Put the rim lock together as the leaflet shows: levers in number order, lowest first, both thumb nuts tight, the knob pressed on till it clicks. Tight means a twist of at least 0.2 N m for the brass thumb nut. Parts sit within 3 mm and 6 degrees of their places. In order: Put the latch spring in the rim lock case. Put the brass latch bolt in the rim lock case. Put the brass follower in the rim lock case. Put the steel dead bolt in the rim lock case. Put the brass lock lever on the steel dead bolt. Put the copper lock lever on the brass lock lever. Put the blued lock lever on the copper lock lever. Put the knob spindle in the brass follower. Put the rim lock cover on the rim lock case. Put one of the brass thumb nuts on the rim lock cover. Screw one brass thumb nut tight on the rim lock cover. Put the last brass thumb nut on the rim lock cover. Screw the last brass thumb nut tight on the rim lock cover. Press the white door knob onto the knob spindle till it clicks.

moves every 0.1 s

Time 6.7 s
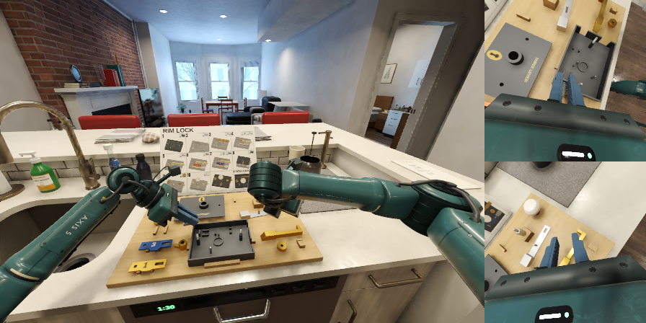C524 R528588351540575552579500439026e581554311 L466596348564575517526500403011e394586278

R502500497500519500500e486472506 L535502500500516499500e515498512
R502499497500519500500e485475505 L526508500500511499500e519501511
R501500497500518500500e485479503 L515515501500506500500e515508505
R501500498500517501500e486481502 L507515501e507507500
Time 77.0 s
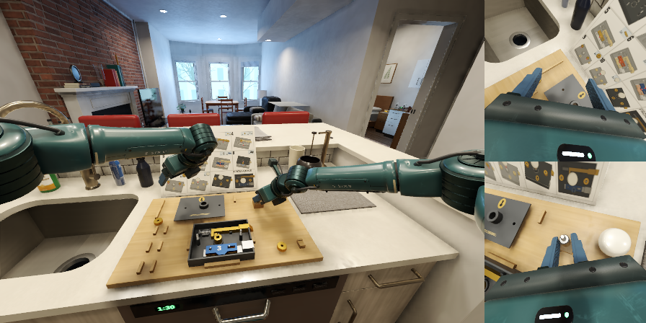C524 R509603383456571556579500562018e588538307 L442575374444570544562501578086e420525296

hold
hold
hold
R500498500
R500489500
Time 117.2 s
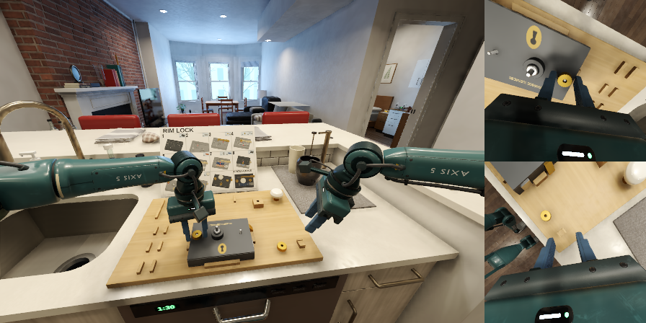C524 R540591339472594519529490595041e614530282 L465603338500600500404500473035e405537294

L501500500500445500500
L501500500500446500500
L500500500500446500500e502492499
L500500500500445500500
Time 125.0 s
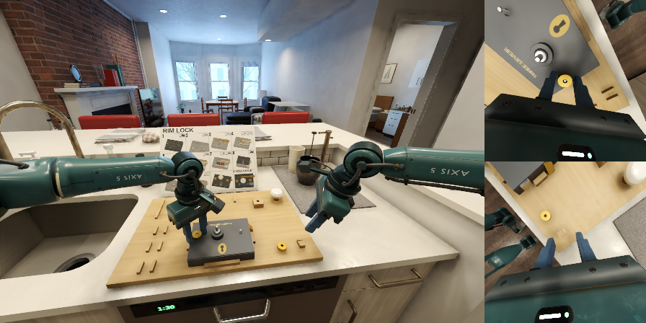C524 R540591339472594519529490595041e614530282 L465603338499600500437500422034e405536294

L501500500500446499500
L500500500499445500500
L500500500499445500500e504492500
L500500500500445500500
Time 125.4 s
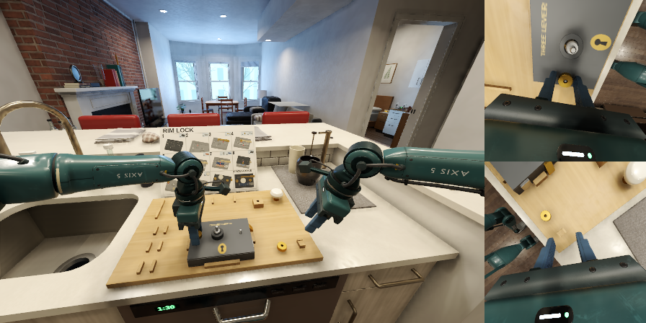C524 R540591339472594519529490595041e614530282 L465603338499600500515500401034e406533294

L501499500500446500500
L500500500500446500500
L500500500500446500500
L500500500500445499500e503491499
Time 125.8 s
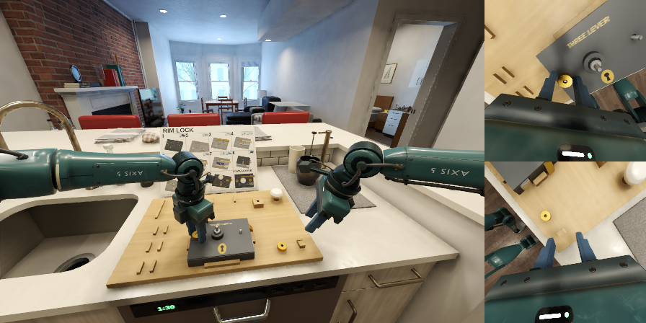C524 R540591339472594519529490595041e614530282 L465603338499600500576501435034e407531293

L500500500500445499500
L500500500499446500500
L501500500499446500500
L501499500500445500500e505489498
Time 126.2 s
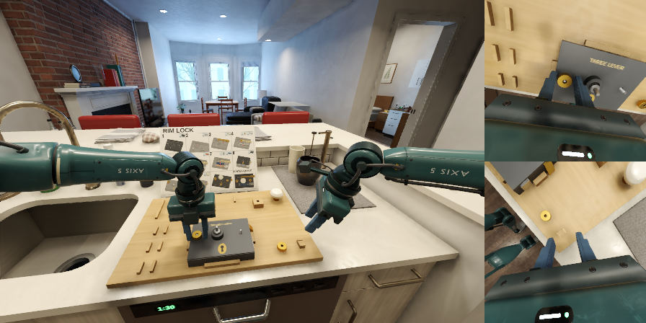C524 R540591339472594519529490595041e614530281 L465603338500600500597500522034e409527293

L500500500500445500500
L500500500499446500500
L500500500499446499500
L500500500500446500500
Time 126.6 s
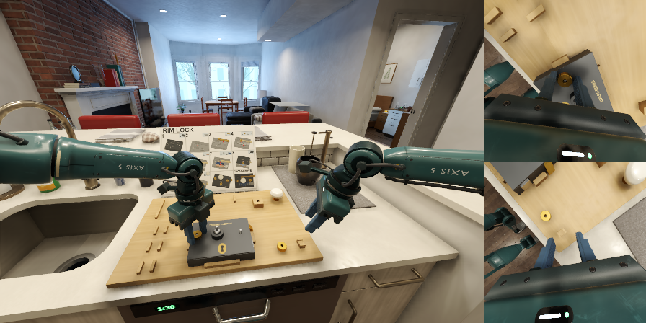C524 R540591339472594519529490595041e614530281 L465603338500600500550500587034e411523292

L501499500500446500500e509487498
L501500500499445500500
L500500500499445500500
L500500500500458500500
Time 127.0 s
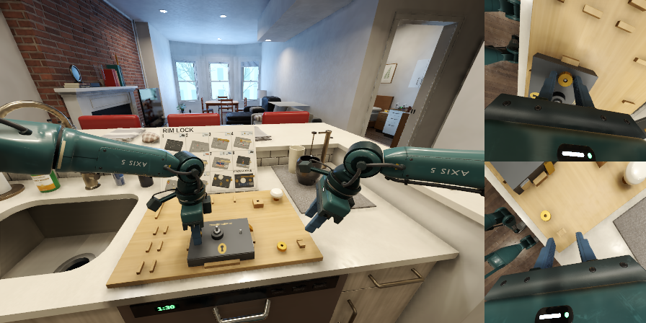C524 R540591339472594519529490595041e614530281 L465603338499600500472500596034e414518291

L500500500500480500500
L500500500
hold
hold
L500500500500500500466
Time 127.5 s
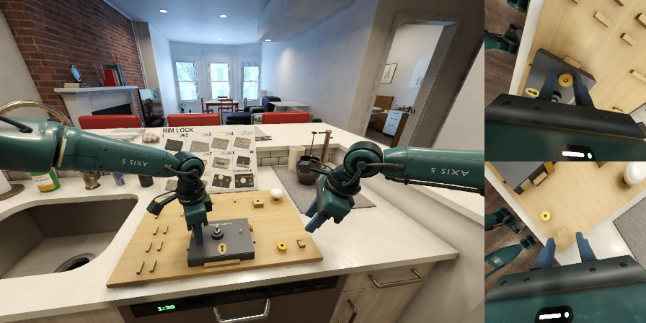C524 R540591339472594519529490595041e614530282 L465603338499600500463500593034e415517291

hold
hold
hold
L500500500500513500500
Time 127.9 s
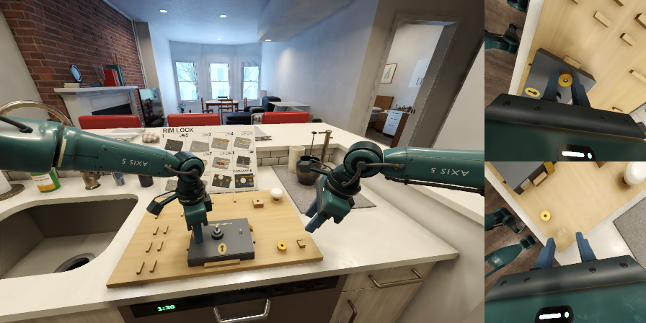C524 R540591339472594519529490595041e614530282 L465603338499600500462500593024e415517291

L500500500500535500500
L500500500501549500500
L500500500501553500500
L500500500501554500500
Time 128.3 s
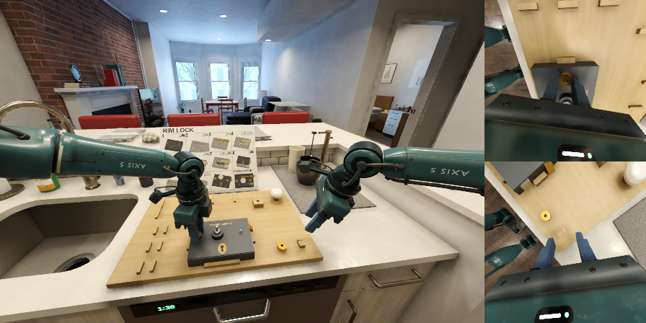C524 R540591339472594519529490595041e614530282 L465603338499600500526501597024e412521292

L499500501501555500500
L499500501501555500500e495507501
L499500501501555500500
L500500502501554500500
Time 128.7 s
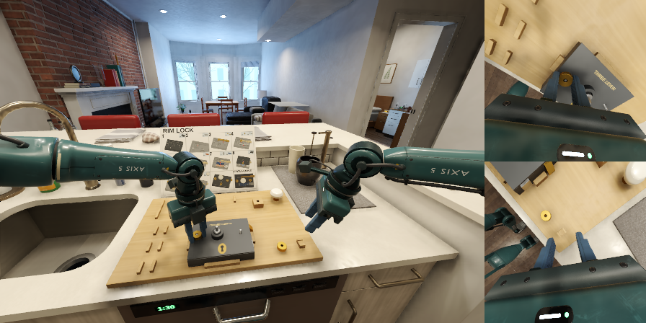C524 R540591339472594519529490595041e614530282 L465604338499600499589501546024e410525293

L500500502501554500500
L500500502501555499500
L500500502501555499500
L500500502501554499500e497505500
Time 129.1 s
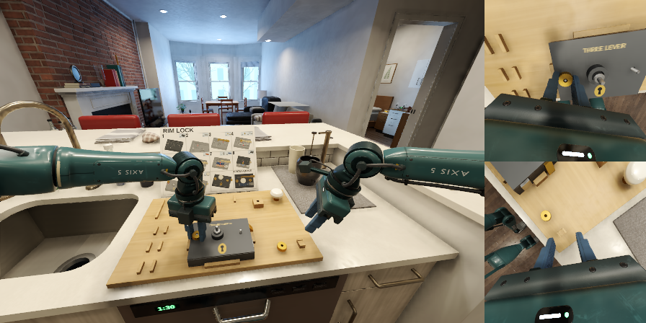C524 R540591339472594519529490595041e614530282 L465603338499600499594501466024e408530294

L501500502501554499500
L501500502501554499500
L501500502501555499500
L501500501501555499500
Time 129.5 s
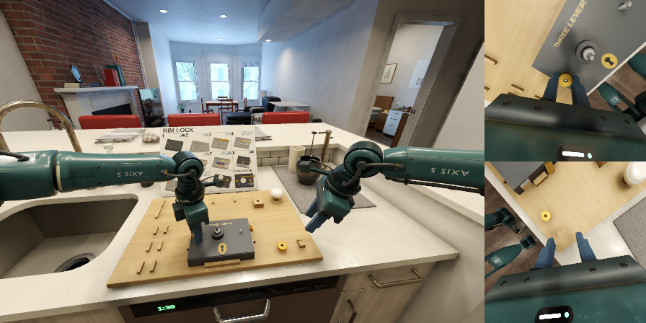C524 R540591339472594519529490595041e614530282 L465603338499600499548500413024e407532294

L501500501501555499500
L501500501501555499500e498503500
L501500500501554499500
L501500500501554500500
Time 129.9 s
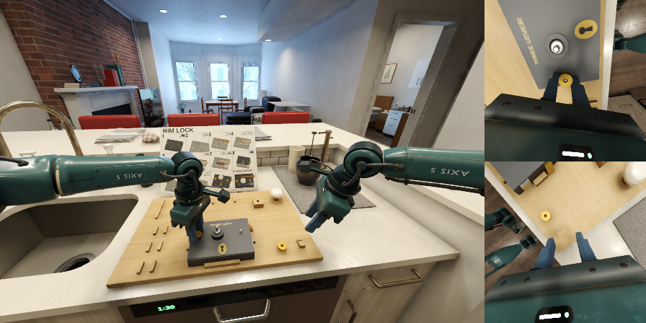C524 R540591339472594519529490595041e614530282 L465604338499600500459499409024e405535294

L501500500500555500500
L501500499500555500500
L501500499500555500500
L500500499500555500500e499503500
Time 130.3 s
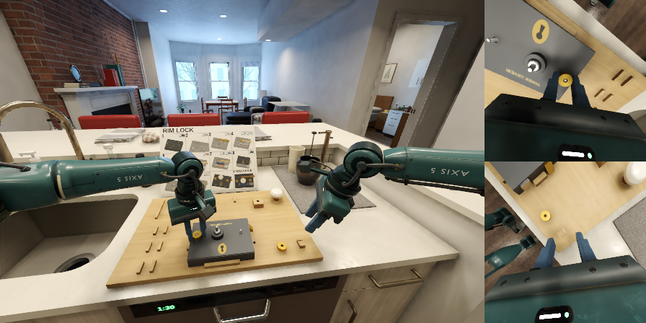C524 R540591339472594519529490595041e614530281 L465603338499600500405499469024e405538294

L500500499500554500500
L500500499501554500500
L499500499501555500500
L499500499500542500500
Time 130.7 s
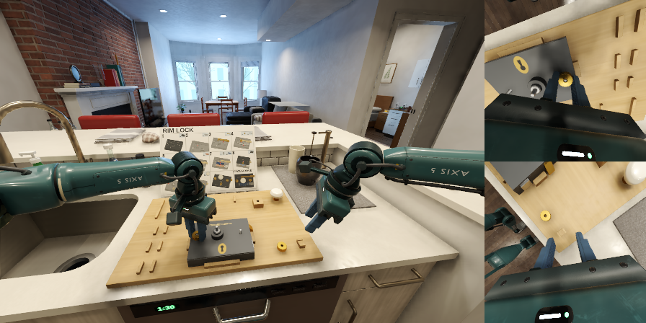C524 R540591339472594519529490595041e614530281 L465603338500600500413499549024e405540294

L499500499500520500500
L498500499
hold
hold
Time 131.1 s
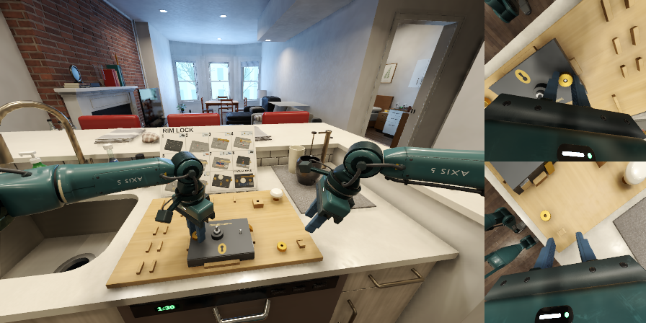C524 R540591339472594519529490595041e614530281 L465603338500600500423500564024e404540294

L498500499500500500510
hold
hold
hold
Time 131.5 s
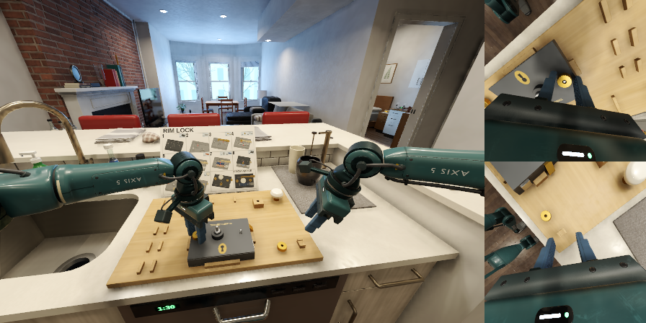C524 R540591339472594519529490595041e614530282 L465604338500600500423500564034e404540294

L500500500500487500500
L500500500499465500500e502494500
L500500500499451500500
L501500500500446500500
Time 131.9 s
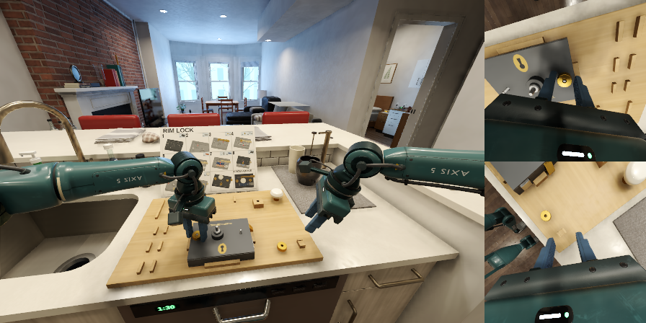C524 R540591339472594519529490595041e614530282 L465604338499600500403500525034e405539294

L501500500500445500500
L500500500500446500500
L500500500500446500500e501493499
L500500500499445499500
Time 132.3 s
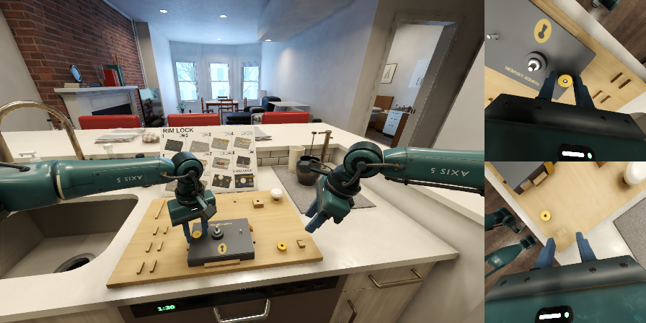C524 R540591339472594519529490595041e614530282 L465604338499600500416499446034e405537294

L500500500499445499500
L500500500500446500500
L500500500500446500500e502492499
L500500500500445500500
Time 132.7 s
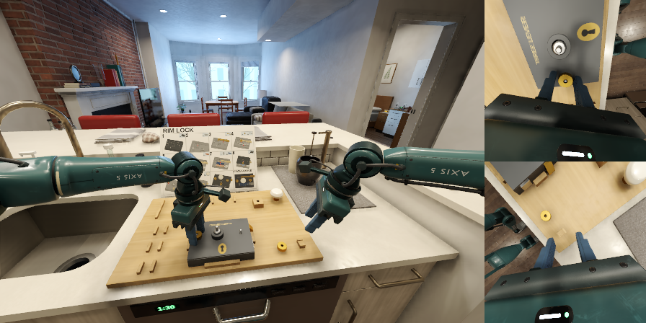C524 R540591339472594519529490595041e614530282 L465604338500600500483500401034e406534294

L500500500500445500500
L501500499499446500500
L501500499499446499500
L500499501500445500500e503491499
